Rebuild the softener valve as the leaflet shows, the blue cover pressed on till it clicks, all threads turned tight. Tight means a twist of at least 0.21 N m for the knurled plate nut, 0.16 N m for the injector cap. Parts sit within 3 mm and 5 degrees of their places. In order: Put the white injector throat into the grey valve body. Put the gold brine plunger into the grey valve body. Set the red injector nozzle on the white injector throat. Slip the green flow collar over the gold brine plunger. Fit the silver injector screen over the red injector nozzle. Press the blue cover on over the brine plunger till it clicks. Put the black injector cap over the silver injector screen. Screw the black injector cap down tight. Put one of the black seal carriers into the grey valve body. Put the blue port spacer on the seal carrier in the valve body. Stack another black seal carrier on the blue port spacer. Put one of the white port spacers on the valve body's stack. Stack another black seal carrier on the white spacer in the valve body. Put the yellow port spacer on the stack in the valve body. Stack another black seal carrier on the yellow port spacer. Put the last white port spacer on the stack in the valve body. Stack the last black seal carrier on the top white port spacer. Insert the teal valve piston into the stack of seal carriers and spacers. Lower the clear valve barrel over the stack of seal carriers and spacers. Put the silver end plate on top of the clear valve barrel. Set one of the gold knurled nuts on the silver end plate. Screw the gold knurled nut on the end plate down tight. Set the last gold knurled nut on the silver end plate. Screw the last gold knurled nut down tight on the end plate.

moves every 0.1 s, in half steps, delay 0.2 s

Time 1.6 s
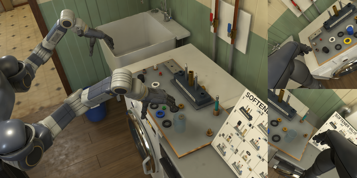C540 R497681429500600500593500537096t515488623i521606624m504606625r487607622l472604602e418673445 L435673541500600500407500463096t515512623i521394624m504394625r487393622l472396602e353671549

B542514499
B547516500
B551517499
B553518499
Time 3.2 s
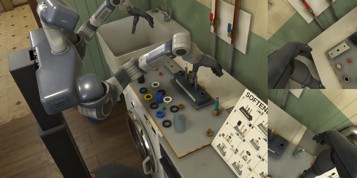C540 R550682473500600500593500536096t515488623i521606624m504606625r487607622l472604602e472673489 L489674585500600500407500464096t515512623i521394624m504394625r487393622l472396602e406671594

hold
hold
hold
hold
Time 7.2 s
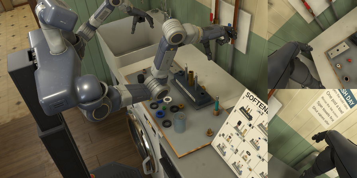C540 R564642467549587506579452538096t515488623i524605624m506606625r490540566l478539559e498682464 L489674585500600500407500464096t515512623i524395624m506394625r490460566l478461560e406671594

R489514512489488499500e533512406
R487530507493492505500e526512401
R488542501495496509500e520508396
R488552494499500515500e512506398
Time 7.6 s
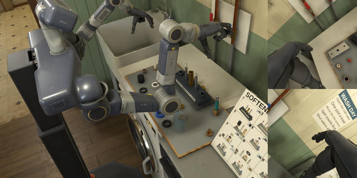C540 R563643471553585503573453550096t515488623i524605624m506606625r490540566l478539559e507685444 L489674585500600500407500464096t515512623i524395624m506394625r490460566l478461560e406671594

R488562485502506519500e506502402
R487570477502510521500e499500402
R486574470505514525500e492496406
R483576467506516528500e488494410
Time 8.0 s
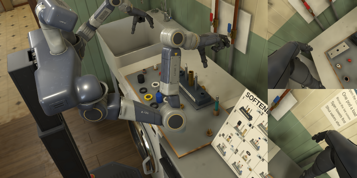C540 R560656469543590501579462548096t515488623i524605624m506606625r490540566l478539559e510686422 L489674585500600500407500464096t515512623i524395624m506394625r490460566l478461560e406671594

R481578463503518529500e485494420
R479576462503518529500e482496430
R479572462504518527500e478496437
R480566465503518524500e479494444
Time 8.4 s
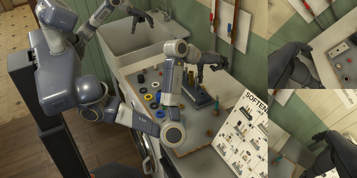C540 R556673462523597499591479537096t515488623i524605624m506606625r490540566l478539559e507685402 L489674585500600500407500464096t515512623i524395624m506394625r490460566l478461560e406671594

R479556467502516521500e481494454
R481546472502514519500e485496468
R484534478502510514500e488498476
R488524485500508509500e491498482
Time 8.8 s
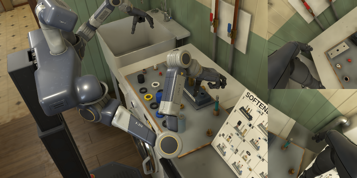C540 R551687455506600500597494524096t515488623i524605624m506606625r490540566l478539559e502685390 L489674585500600500407500464096t515512623i524395624m506394625r490460566l478461560e406671594

R493512492500504504500
hold
hold
R498498499
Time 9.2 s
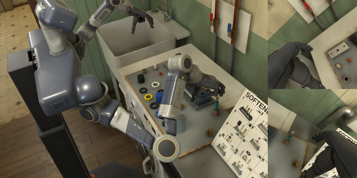C540 R549692452500600500598500520096t515488623i524605624m506606625r490540566l478539559e500684386 L489674585500600500407500464096t515512623i524395624m506394625r490460566l478461560e406671594

hold
hold
R497496496
hold
R496498498
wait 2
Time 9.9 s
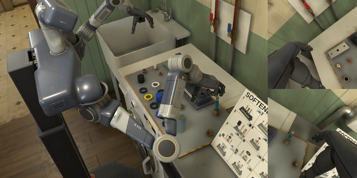C540 R549691452500600500598500520096t515488623i524605624m506606625r490540566l478539559e500684386 L489674585500600500407500464096t515512623i524395624m506394625r490460566l478461560e406671594

R500512496500488500500t500505501i500491501m500494500 L504522497500506500500t500495501i500509501m500506500
R502526492500474500500t500512501i500485501m500488500 L509550496500512500500t500488501i500515501m500512500
R503534490501468498500i500486500m500488500 L515578497500518500500i500514500m500512500
R500536491501466498500t500513500i500489500m500488500 L518594496500522500500t500487500i500511500m500512500e487562482
R500536491500464500500t500513500i500488500m500488500 L521602495500524500500t500487500i500512500m500512500e484564478
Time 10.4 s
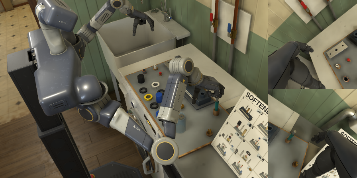C540 R549694451500600500596500529090t515493624i524596626m506601625r490540566l478539559e498687384 L490679585500600500405500468091t515507624i524404626m506400625r490460566l478461560e406676593

R503536490500464500500t500514500i500487500m500488500 L521602495501524498500t500486500i500513500m500512500e486564475
R503538490500464500500t500513500i500488500m500488500 L521604495501524498500t500487500i500512500m500512500e490560472
R500538491500464500500t500511500i500488500m500488500 L520604497500524500500t500489500i500512500m500512500e492554471
R501536489500464500500t500510500i500489500m501488500 L520602497501524498500t500490500i500511500m500512500e497548471
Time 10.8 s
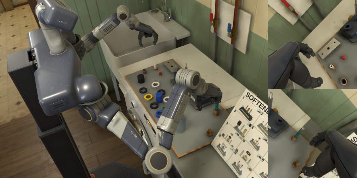C540 R550702450500600500585500553058t515509624i524581625m506585625r490540566l478539559e492693381 L495701584500600500401500485059t515491624i524419625m506415625r490460566l478461560e403689588

R503536490501464498500t500509500i500495500m501488500 L518598496501524498500t500491500i500505500m500512500e498542474
R502536492501464498500t500508500i500496500m500495500 L513580496500516500500t500492500i500504500m500505500
R502536492500464500500t500503500m500496500 L509558496500508500500t500497500m500504500
R502536492500466500500t500503500 L504530497501504498500t500497500
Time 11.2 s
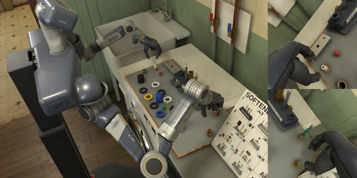C540 R551711448500600500567500574031t515522624i524568625m507570625r490540566l478539559e487697379 L500723583500600500400500503032t515478624i524432625m506430625r490460566l478461560e402700582

R500536491500466500500t500505499i499496499m500495499 L498508499t500495499i499504499m500505499r500499499l501500499
R500532491500464500500t500502500i499500500m500499500 Lt500498500i500501500m500501500l501500500
R500530491500464500500i500501500e510494503 Li500499500
R501528494500464500500
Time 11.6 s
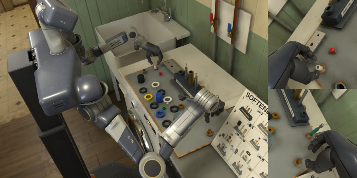C540 R551719446500600500546500589023t515527624i524565625m507566625r490540566l478539559e486700380 L501732583500600500400500507023t515473624i524435625m506434625r490460566l479461560e402703580

R501526494500466500500 Li500499500r500500501
R501530494500478500500
R501534494500490500500
R499522497
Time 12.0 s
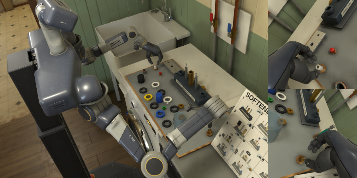C540 R552725445500600500520500598022t515528624i524566625m506566625r490540566l478539559e488699381 L501731583500600500400500507023t515472624i524434625m506434625r490459566l479461560e402704580

R498506499
hold
hold
hold
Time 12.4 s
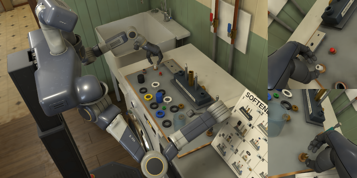C540 R552730444500600500516500599022t515528624i524566625m506566625r490540566l478539559e487700382 L501731583500600500400500507023t515472624i524434625m506434625r490460566l479461560e402704580

hold
L496498498
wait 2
L498498499
hold
L498500499
L500512500
L500526500t500496500i500504500m500504500
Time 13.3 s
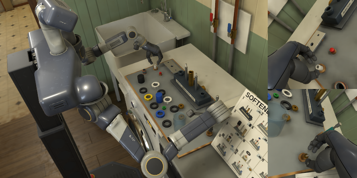C540 R552730444500600500516500599022t515528624i524566625m506566625r490540566l478539559e487700382 L501731583500600500400500507023t515472624i524434625m506434625r490460566l479461560e401704580

L498528499t500495500i500505500m500505500
L497520501t500495500i500505500m500505500
L497510501t500496500i500505500m500505500
L498502499t500496500i500505500m500505500
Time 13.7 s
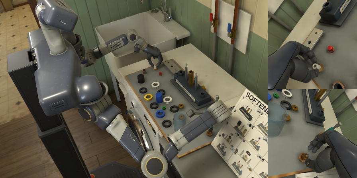C540 R552730444500600500516500599022t515528624i524566625m506566625r490540566l478539559e487700382 L501736583500600500400500507016t515469624i524438625m506438625r490460566l479461560e401706578

Lt500496500i500505500m500505500
Lt499500500m500506500
Lt500497499i499502499m500501499r500500499
Lt501491497i499503499m500502498r500500497l500500498
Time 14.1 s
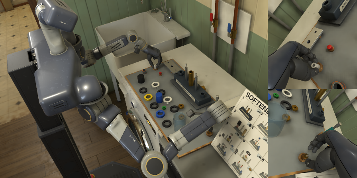C540 R552730444500600500516500599022t515528624i524566625m506566625r490540566l478539559e487700382 L501737583500600500400500507008t515466625i524442626m506443626r490460566l479461560e401706578

Lt501488497i499503499l500500497
Li499504499m500504498r500500497
Lt501492498i499505498r500500497l501500497
L498496499i499506498m500505498r500500497
